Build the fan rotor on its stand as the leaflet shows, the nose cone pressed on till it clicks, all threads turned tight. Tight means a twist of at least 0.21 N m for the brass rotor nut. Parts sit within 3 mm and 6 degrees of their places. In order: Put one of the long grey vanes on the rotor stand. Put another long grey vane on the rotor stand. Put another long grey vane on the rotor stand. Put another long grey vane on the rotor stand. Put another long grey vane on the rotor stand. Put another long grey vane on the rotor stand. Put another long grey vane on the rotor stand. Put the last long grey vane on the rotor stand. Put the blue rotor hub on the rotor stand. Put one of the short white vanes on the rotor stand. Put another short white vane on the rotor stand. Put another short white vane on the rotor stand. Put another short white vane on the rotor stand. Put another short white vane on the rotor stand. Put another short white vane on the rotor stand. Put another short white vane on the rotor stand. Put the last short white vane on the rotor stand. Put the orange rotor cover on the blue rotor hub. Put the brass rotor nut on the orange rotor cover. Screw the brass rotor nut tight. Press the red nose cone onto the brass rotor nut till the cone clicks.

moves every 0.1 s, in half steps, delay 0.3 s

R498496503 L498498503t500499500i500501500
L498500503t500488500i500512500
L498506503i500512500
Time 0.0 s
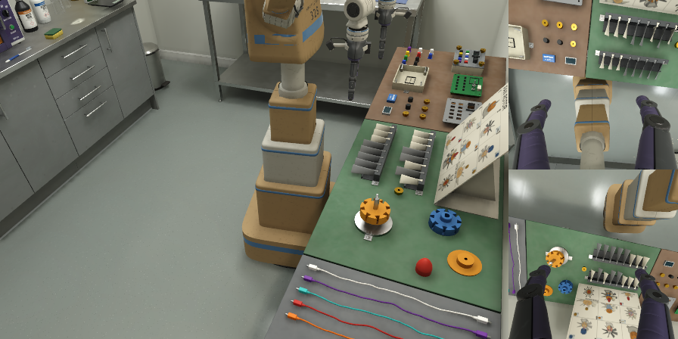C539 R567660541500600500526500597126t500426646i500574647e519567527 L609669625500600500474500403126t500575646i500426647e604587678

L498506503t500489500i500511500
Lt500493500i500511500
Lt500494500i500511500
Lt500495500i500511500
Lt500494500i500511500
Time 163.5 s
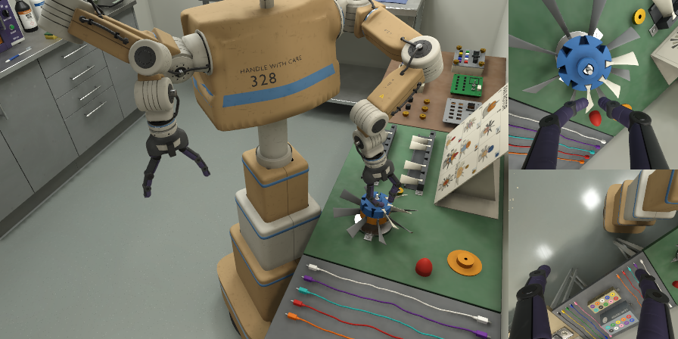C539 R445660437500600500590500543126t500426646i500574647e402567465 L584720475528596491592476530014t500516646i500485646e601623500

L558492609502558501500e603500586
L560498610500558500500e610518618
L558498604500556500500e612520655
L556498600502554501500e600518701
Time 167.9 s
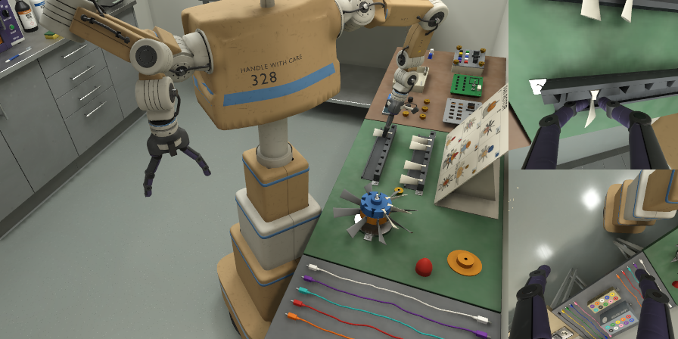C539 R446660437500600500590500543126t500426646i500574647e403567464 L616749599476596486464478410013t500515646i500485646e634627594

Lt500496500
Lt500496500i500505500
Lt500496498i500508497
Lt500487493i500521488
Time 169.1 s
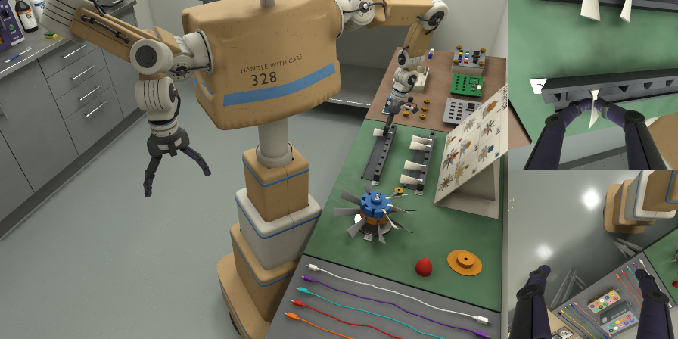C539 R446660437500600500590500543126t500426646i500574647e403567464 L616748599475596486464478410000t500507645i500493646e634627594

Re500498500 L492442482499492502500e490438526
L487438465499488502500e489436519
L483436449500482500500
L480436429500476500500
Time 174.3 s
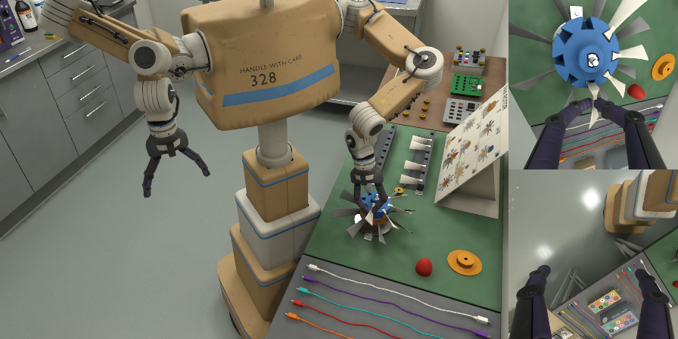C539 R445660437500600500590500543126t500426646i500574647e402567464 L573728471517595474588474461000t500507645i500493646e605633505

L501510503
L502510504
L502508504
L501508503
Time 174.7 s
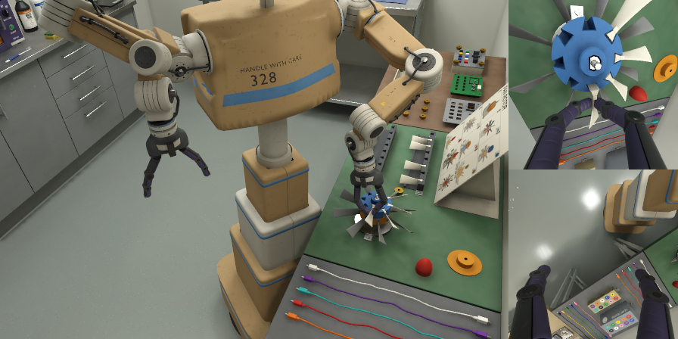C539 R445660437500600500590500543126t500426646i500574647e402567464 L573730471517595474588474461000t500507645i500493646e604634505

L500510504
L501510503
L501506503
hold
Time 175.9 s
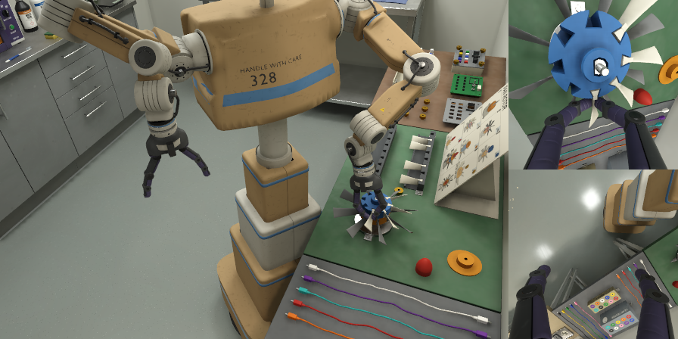C539 R445660437500600500590500543126t500426646i500574647e402567464 L573734471517595474588474461003t500510645i500491646e604637506

Lt500502500i500497500
hold
L500492504t500502500
L499486506t500502501
L498476508
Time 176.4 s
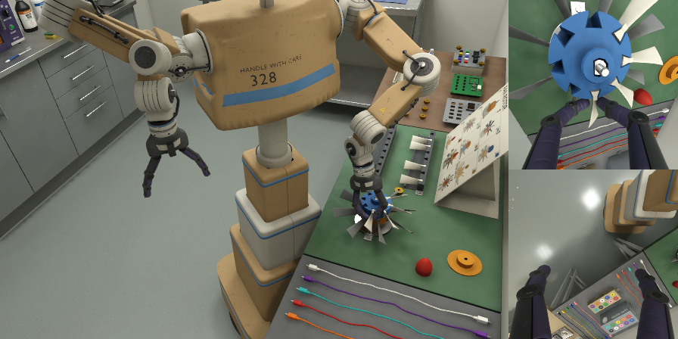C539 R445660437500600500590500543126t500426646i500574647e402567464 L573734471517595474588474461010t500513645i500487646e604637506

L499464511500502500500i500499500
L503450515500504500500
L508442523500508500500
L518444538503514499500e530456508
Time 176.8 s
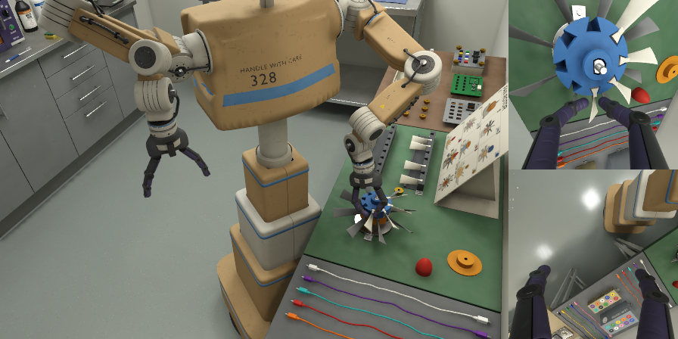C539 R445660437500600500590500543126t500426646i500574647e402567464 L573729473516595474588474461014t500516646i500486646e605634505

L531448554503520499500e545446518
L547458571504526498500
L560470585504532498500
L569486597505536498500
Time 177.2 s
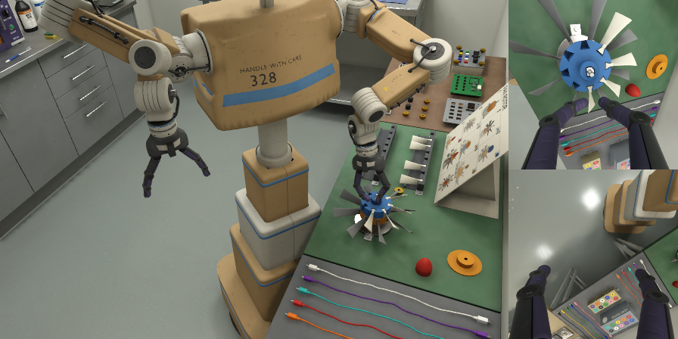C539 R445660437500600500590500543126t500426646i500574647e402567464 L575719478515595473585474454014t500516646i500485646e609628506

L574494604505540498500
L577498608504542498500
L575500607504540498500
L575500607504540498500
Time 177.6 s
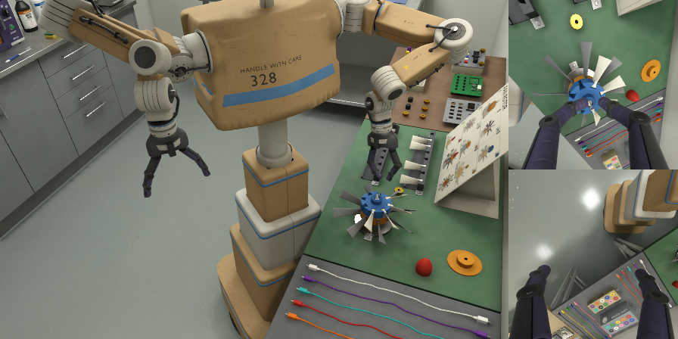C539 R445660437500600500590500543126t500426646i500574647e402567465 L588714497509596473570475434014t500516646i500485646e626621520

L574498604502542497500
L576496605503542495500
L576498605503540495500
L574504604503540495500
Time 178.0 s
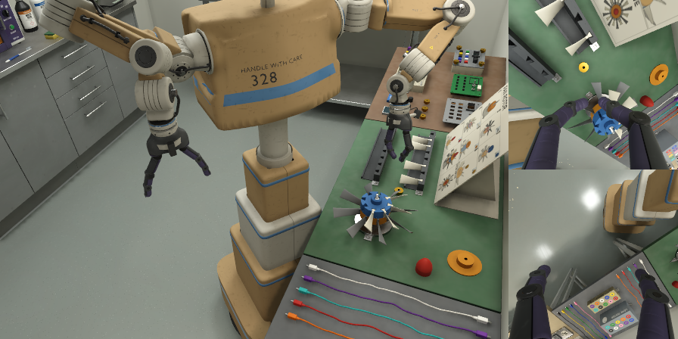C539 R445660437500600500590500543126t500426646i500574647e402567465 L604714520502596474547476415014t500516646i500485646e641621562

L573508603502542497500e435484615
L570518599500540496500e442492582
L569528601500540496500e457492552
L567538597501538494500e483492522
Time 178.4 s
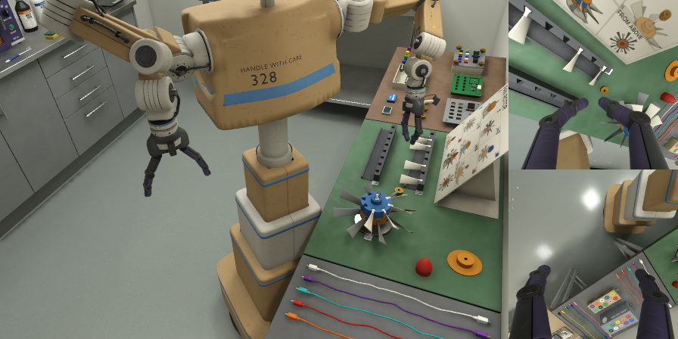C539 R445660437500600500590500543126t500426646i500574647e403567464 L622715545497597476515476404014t500516646i500485646e629615607

L565546592501536494500e499500502
L562554590501536494500e514502483
L560558585501534494500e533500459
L552556575500530496500e544506442
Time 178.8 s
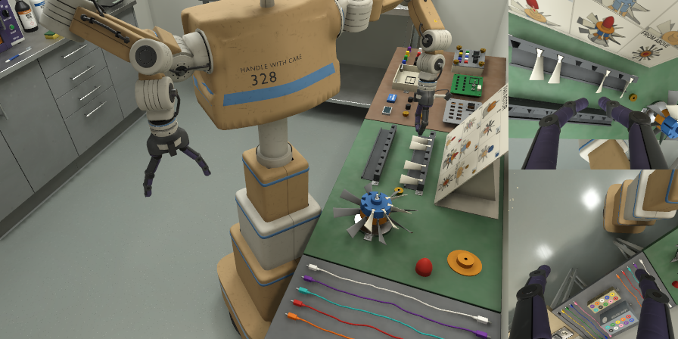C539 R446660437500600500590500543126t500426646i500574647e403567464 L637724566493597477487476404014t500516646i500485646e623614614

L541552558500524496500e541518436
L529548542500518496500e535530437
L517542526500510496500e524536445
L505538512499506497500e516538456
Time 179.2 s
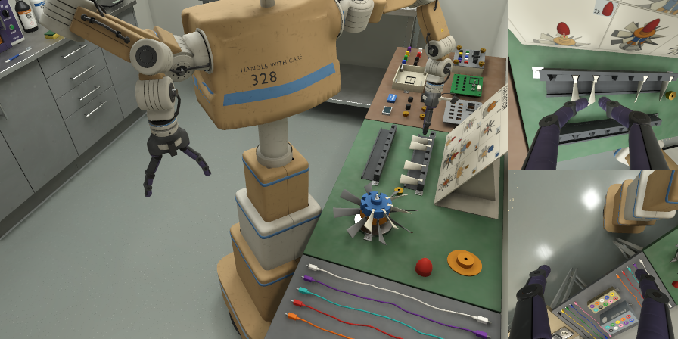C539 R446660437500600500590500543126t500426646i500574647e403567464 L648737582490597479465477409014t500516646i500485646e631616602

L498532499e509536468
L496526495e504528477
L496518495e501520487
L498512496e499514493
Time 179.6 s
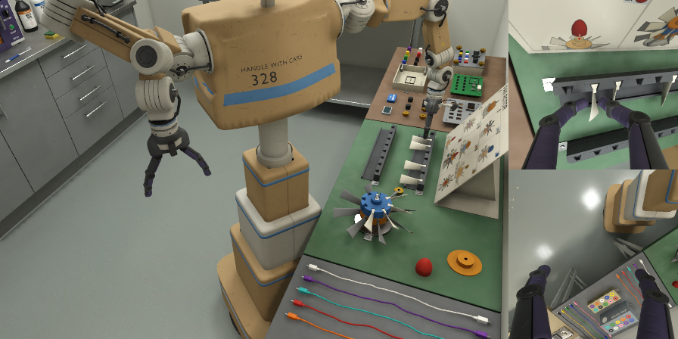C539 R446660437500600500590500543126t500426646i500574647e403567464 L651745585490597479459477412014t500516646i500485646e635622594

L498504499
L497500501
L497498501
hold
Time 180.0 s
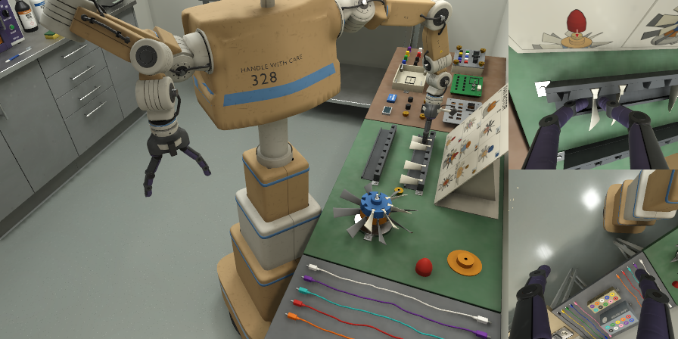C539 R446660437500600500590500543126t500426646i500574647e403567464 L650749584490597479460477411014t500516646i500485646e636627590

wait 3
L497496501
L496496500
hold
hold
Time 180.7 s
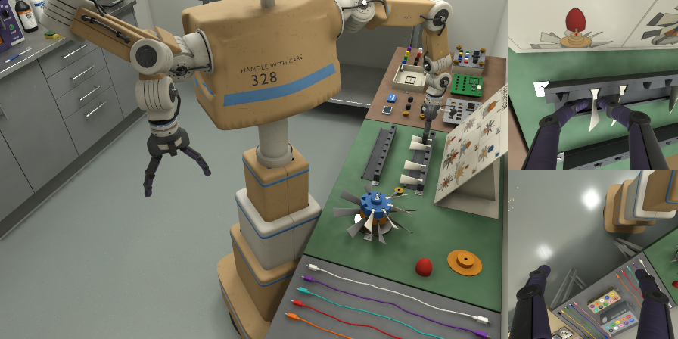C539 R446660437500600500590500543126t500426646i500574647e403567464 L650749584491597479460477411014t500516646i500485646e636628590

Lt500498500
Lt500494500i500504500
hold
Lt500494500
Lt500494500i500504500
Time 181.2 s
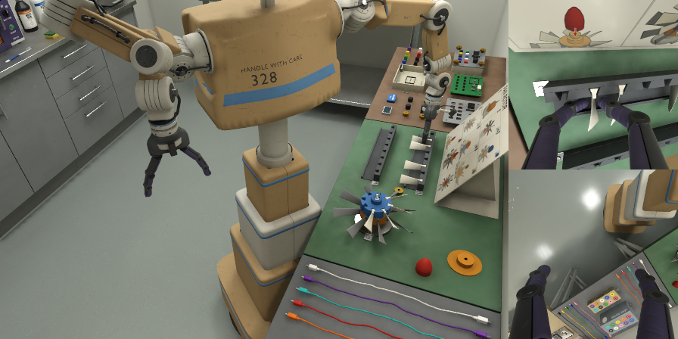C539 R446660437500600500590500543126t500426646i500574647e403567464 L650749584491597479460477411012t500514646i500485646e636627591

Lt500495500i500504500
Lt500499499i500501500
Lt500490494i500514493
Lt500481489i500527485
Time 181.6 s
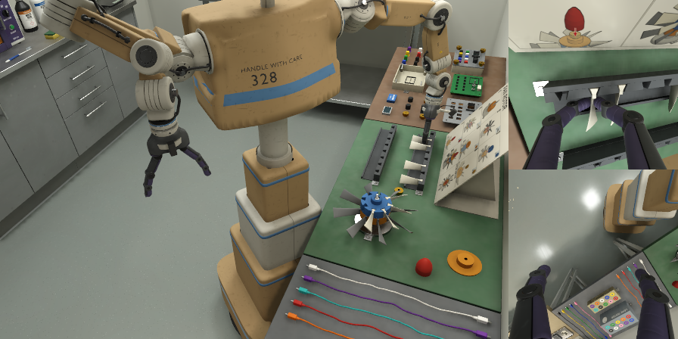C539 R446660437500600500590500543126t500426646i500574647e403567464 L650749584491597479460477411002t500508647i500489647e636627591

Lt500475485i500534478
Lt500477486
L499494502t500477486
L499490502
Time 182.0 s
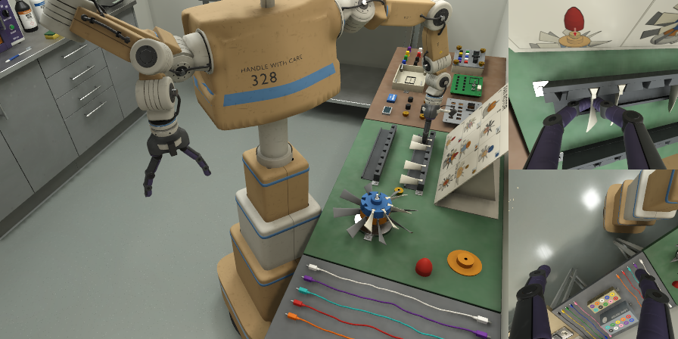C539 R446660437500600500590500543126t500426646i500574647e403567464 L650749584491597479460477411000t500506645i500491646e636627591

L497482501
L497472501
L497460501
L495450497500498500500
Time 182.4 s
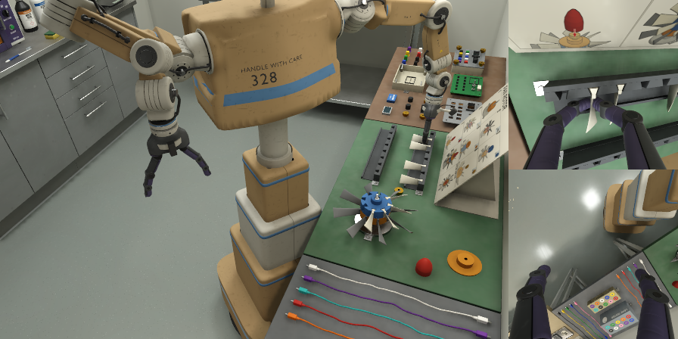C539 R446660437500600500590500543126t500426646i500574647e403567464 L650747584491597479460477411000t500506645i500491646e636625592

Re501498498 L485444487e487450536
L475440475500496500500
L464436459501490503500
L454438444499488502500
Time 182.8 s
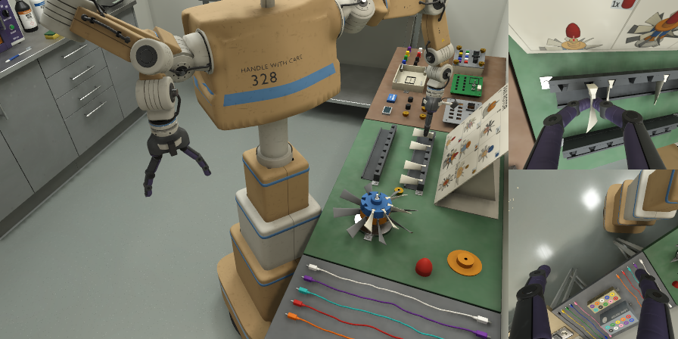C539 R446660437500600500590500543126t500426646i500574647e403567464 L649738583491597479460477411000t500506645i500491646e633616599

L441440430499486502500
L432444420499482502500
L429448414499482502500
L427454410499482502500
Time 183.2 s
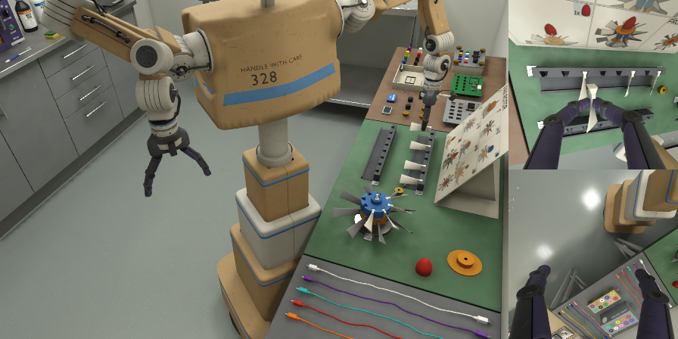C539 R446660437500600500590500543126t500426646i500574647e403567464 L641726573493597479467478408000t500506645i500491646e630608605

L427464406499480502500
L425472400499480502500
L426484403499480502500
L424492399497478501500
